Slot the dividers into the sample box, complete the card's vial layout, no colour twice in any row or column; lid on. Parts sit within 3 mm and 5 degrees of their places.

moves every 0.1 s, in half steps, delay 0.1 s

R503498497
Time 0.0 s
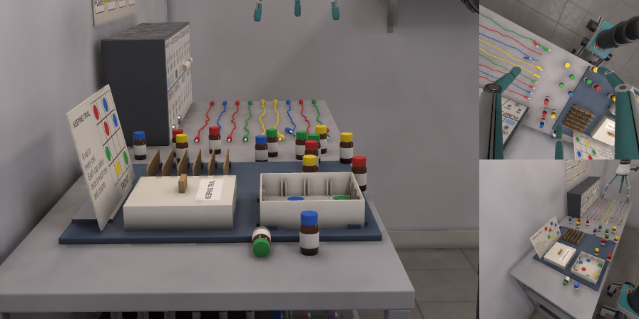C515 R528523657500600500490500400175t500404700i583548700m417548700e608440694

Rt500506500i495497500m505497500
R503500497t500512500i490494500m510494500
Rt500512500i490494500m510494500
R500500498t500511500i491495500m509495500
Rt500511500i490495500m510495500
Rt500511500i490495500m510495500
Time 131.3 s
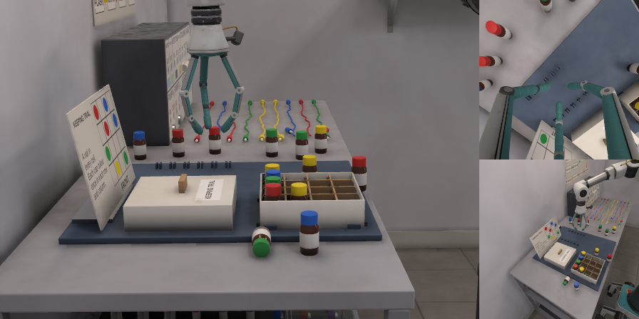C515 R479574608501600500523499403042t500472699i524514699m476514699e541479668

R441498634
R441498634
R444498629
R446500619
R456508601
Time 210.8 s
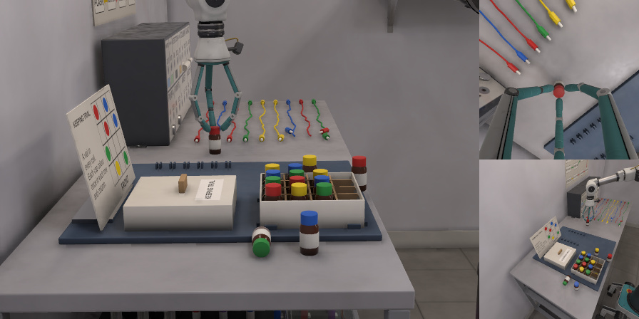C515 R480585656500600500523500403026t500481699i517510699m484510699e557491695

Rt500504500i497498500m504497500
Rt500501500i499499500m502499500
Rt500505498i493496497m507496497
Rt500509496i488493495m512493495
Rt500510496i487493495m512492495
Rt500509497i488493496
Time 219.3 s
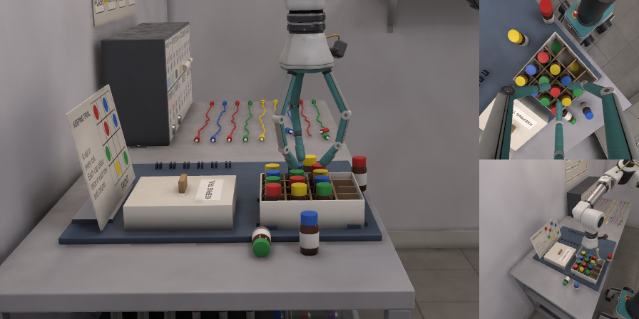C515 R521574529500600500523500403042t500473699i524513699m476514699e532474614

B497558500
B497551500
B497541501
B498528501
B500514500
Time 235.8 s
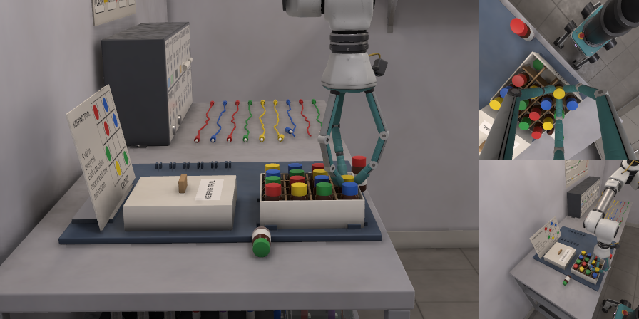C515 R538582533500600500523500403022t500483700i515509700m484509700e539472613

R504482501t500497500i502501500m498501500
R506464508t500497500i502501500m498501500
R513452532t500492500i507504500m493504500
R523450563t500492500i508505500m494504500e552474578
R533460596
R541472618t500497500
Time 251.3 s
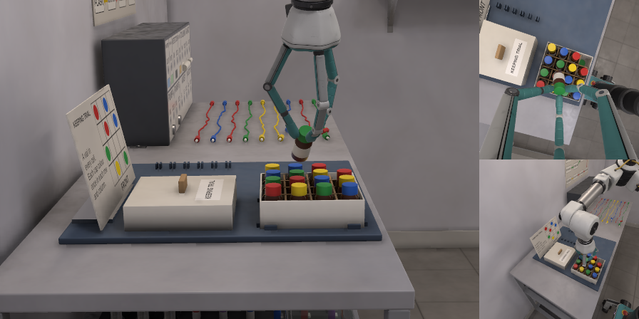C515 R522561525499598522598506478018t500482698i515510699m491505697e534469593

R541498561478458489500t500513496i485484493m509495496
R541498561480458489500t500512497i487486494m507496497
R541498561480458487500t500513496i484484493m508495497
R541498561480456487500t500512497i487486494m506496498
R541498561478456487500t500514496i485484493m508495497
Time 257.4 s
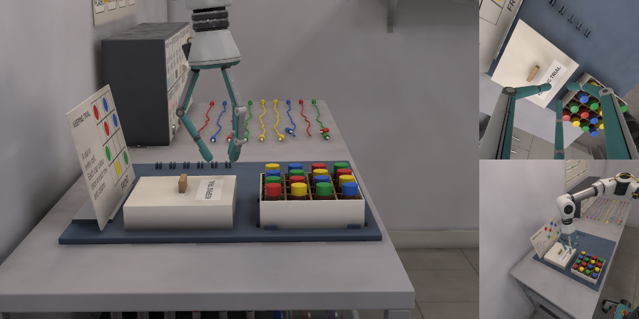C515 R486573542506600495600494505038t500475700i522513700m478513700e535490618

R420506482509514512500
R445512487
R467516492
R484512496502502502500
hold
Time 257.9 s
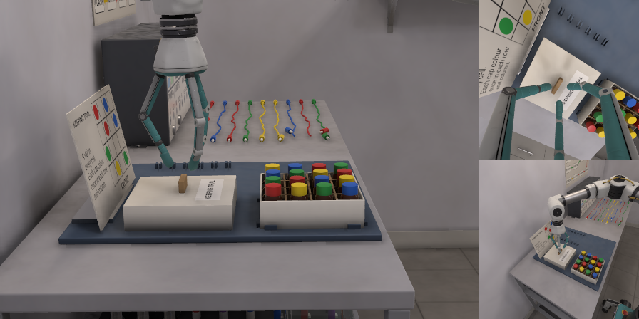C515 R472575539501600500600499497038t500475700i522513700m478513700e530490606

hold
hold
hold
R500508498t500507500i495497500m505497500
R500520498t500512500i490494500m510494500
R500530498498500500500t500513500i489493500m511493500
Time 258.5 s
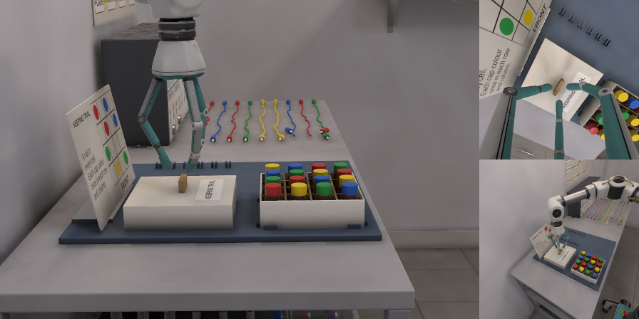C515 R471576539500600500600500497032t500479700i520512700m480512700e530491605

R502536498t500506500i495497500m505497500
R502532498t500504500i495497500m504497500
R502528500t500505498i494497498m506497498
R500528500t500509496i489494496m511494496
Rt500512495i484492494m517492494
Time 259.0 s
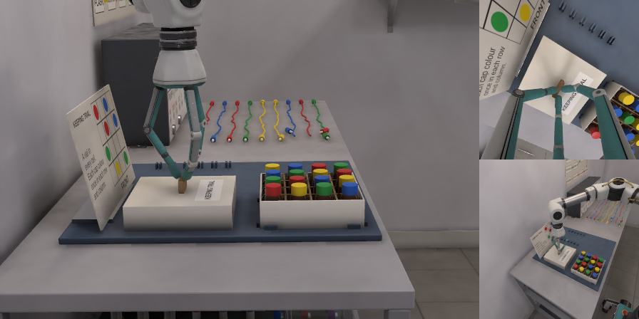C515 R471580539500600499600500497008t500491699i510504698m490504698e530494605

R500524500
hold
Rm509495497
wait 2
R504504499t500514495i482490493m517490493
R504484499t500521491i474485487m526485487
R513454499t500522490
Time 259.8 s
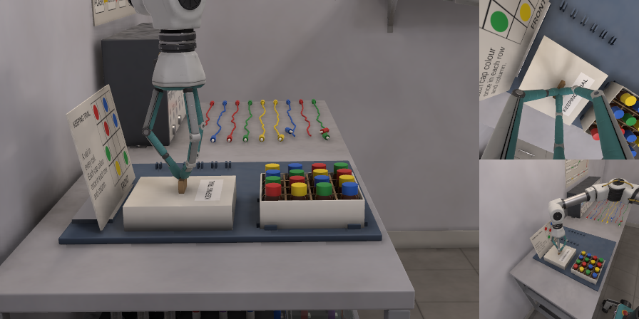C515 R471580539500600499600500497000t500494697i504502696m496502696e530494605

R523420499t500521491m525487487
R540398497t500518493i478488490m522488490e518438519
R554402496t500497502i501501502m499501502e524440528
R558426497t500494503i505504504m494503504
R544456498t500495502m495503502
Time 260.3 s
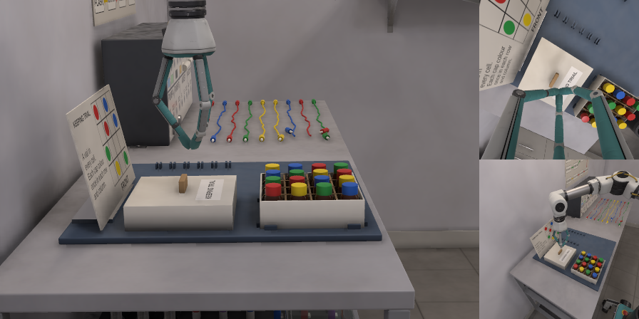C515 R476566539500600499600500497000t500493698i505503698m495503698e532486608

Ri503502501m497502501
hold
hold
hold
R488510499t500496500i504502500m496502500
R471522500t500490500i509505500m491505500
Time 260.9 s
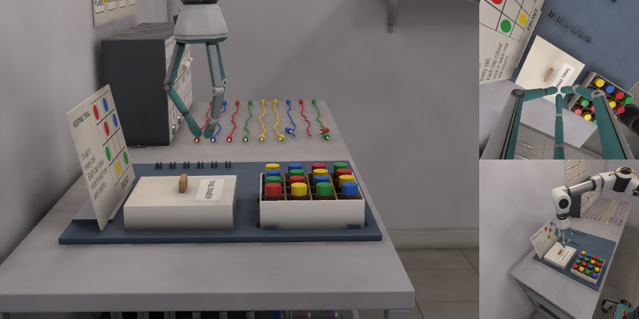C515 R480562539500600499600500497008t500490699i509505699m491505699e534482611

R459540501t500486500i512507500m487507500
R453554499502500500500
R461564499i505503500m495503500
R472570498
R484568498
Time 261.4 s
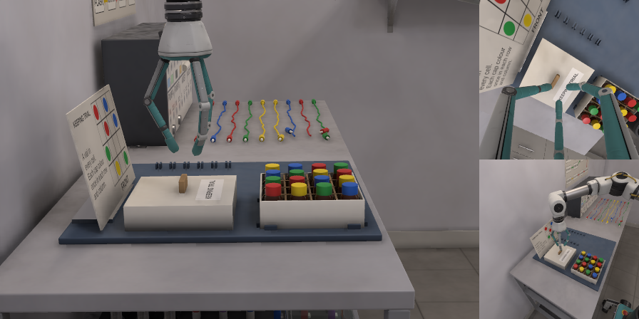C515 R473570539501600500600499497037t500475699i521512699m478512699e531488607

R494562499
R498548498
R502536498
R502520498
hold
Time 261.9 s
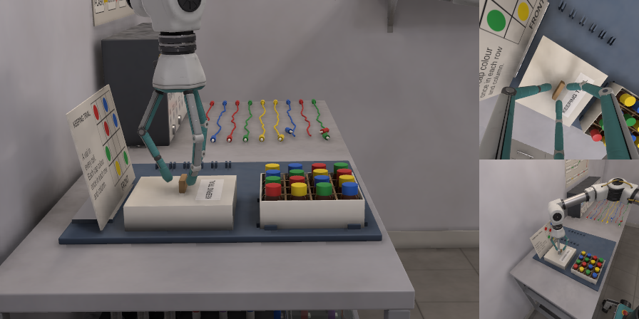C515 R471582539500600500600500497037t500475699i522512699m478512699e530494605

hold
hold
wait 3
R502498500
hold
hold
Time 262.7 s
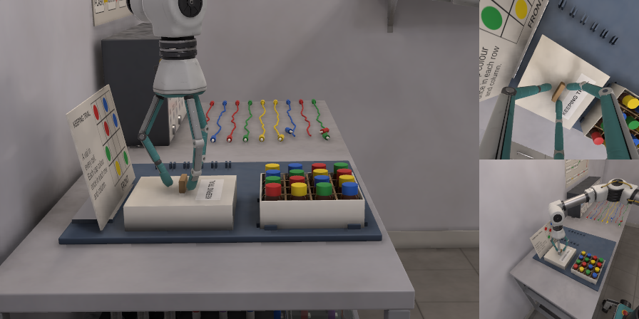C515 R471583540500600500600500497037t500475699i522512699m478512699e530495605

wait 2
Rt500505500i495497500m505498500
Rt500511500i491495500m510495500
Rt500512500i490494500m510494500
Rt500501500i498499500m501499500
Rt500505499i493496498m507496498
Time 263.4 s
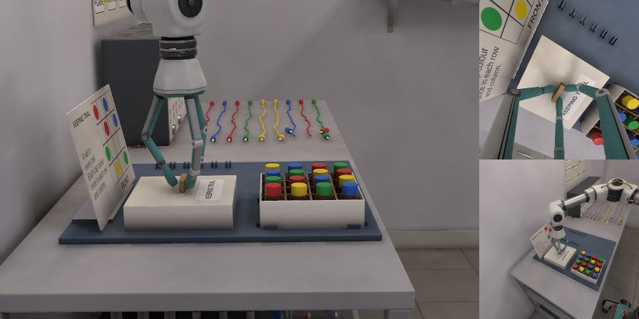C515 R471583540500600500600500497019t500485699i514508700m486508699e530495606

Rt500510496i487492495m513493495
Rt500514496i483490494m517490494
Ri488492495m511492495
Rt500513496i492492497m506492497
Ri494491497m506492497
Rm505491497
Rt500512496i494490496
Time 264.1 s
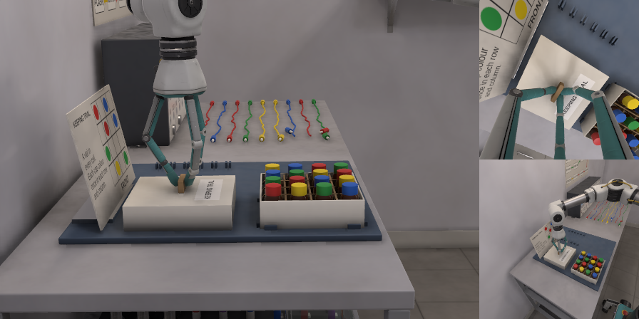C515 R471583540500600500600500497006t500487699i506505698m494505697e530495606

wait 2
R502478498t500521492i484484491m515484492
R507456497t500532485i472476481m528476482
R517424498t500534484i470475480m529475481
R531404497t500535484
R554400496t500533485i471474481m528475481
R577410495i472474481
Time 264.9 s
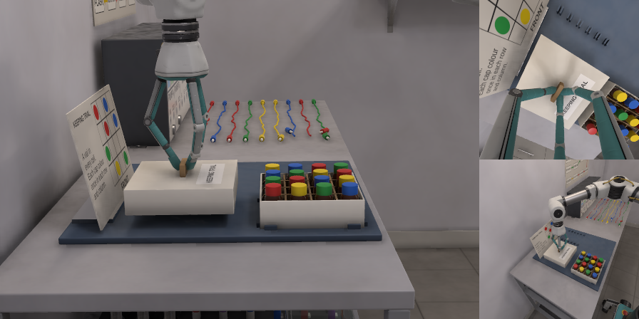C515 R473574540500600500600500497003t500488698i504505697m496505697e531490607

R604430495e532450548
R625448494e535454553
R641468493i473474481m527474481e536464558
R651482494e533472551
R649494493e530478546
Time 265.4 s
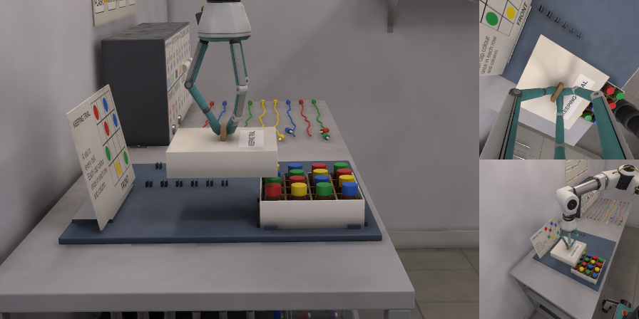C515 R492561539499600500600501497003t500488698i504504697m496504697e537480616

R643500494t500534484m526474482
R625508494i474473482
R602514495
R569522495
R542524497i475473482m525474483
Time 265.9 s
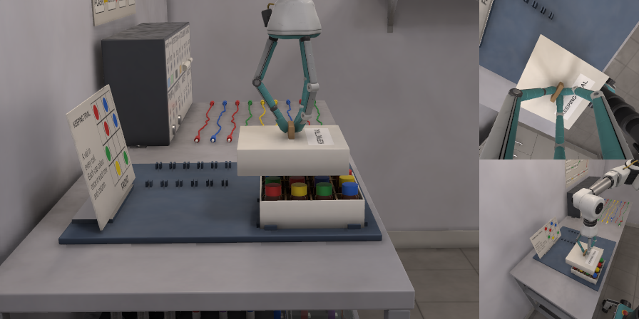C515 R519561538499600500600501497003t500488698i504504697m496504697e542476623

R521518497
hold
Rm523473483
Ri476473483
hold
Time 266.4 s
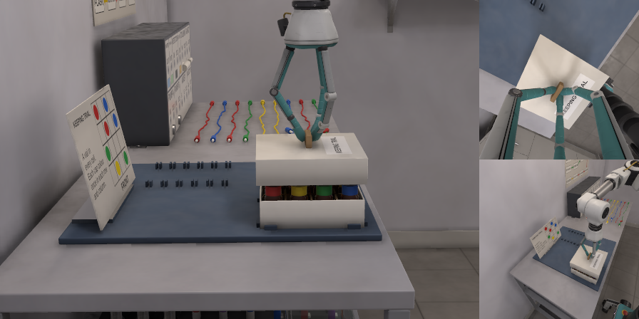C515 R524565538500600500600500497003t500488698i504504697m496504697e542477623

hold
R502504498498500500500
R504514499i478473483m522473484
R504524501
R504530501
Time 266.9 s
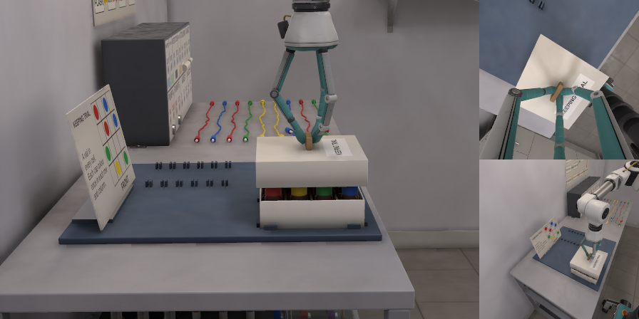C515 R524566538501600499600499497003t500487698i504504697m496504697e542478624

R502530498
R502528498i479472484m520473485
R502522498
R500516498
hold
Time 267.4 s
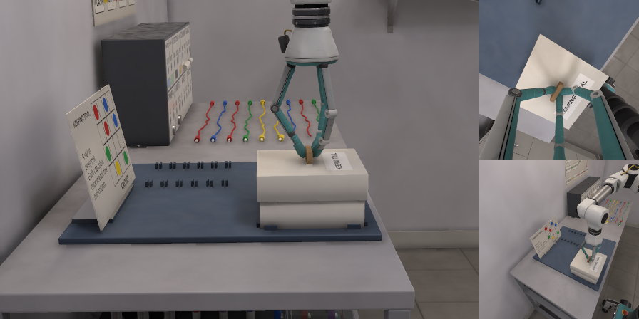C515 R524572538501600499600499497003t500487698i504503697m496503697e541481624

hold
Rt500536483i481472484m519473485
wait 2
R502504498i482472485m518472486
R502510498
R502514498
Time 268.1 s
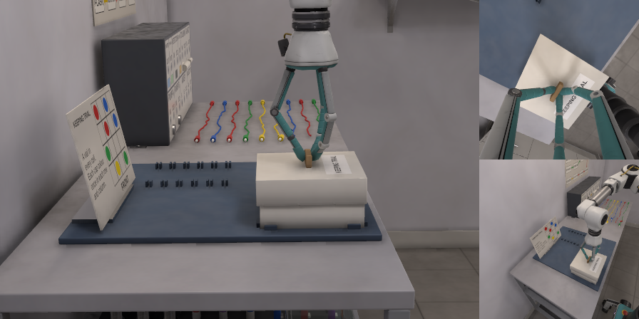C515 R524573538501600499600499497003t500486698i504503697m496503697e540482624

R502514498
R503510497
R503508497500500502500
hold
R500502498
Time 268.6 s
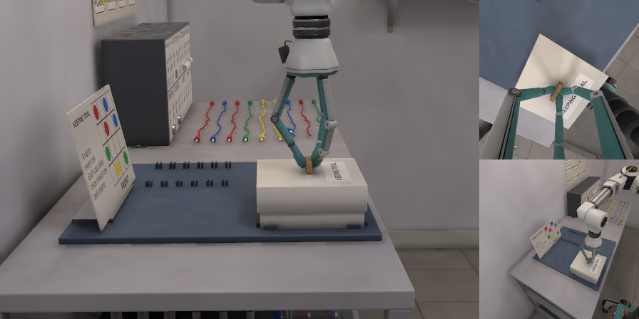C515 R524576538500600499600500497003t500486698i505503697m496503697e540483624

Rt500537483m517473486
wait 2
R500500498t500519493i489488494m510488494
Rt500499500i500500501m501500500
R500498498i501500500m499500500
R502496498t500498500i501500500m499500500
R502486498t500499500i502500499m498500500
R502474498t500498500m498500500
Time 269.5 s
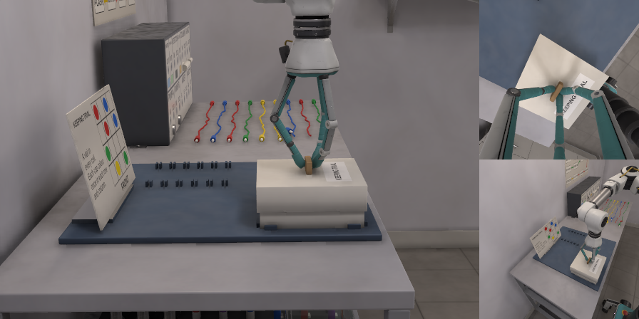C515 R524576538500600499600500497008t500483699i506505698m494505697e540483624

R500456498t500491500i512506501m487506501e511476505
R500442498t500488500i518509501m484508501
R503426497t500492501i514508502
R502416498t500499501i506504501m494504501
R502418498
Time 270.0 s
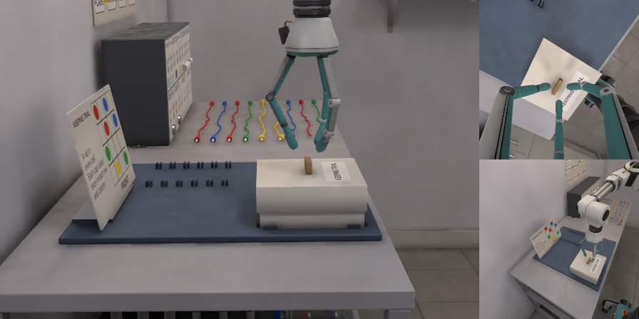C515 R524567538500600499600500497040t500472699i523513699m478512699e542479624

R503428497t500501500
R503444497
R503458497
hold
hold
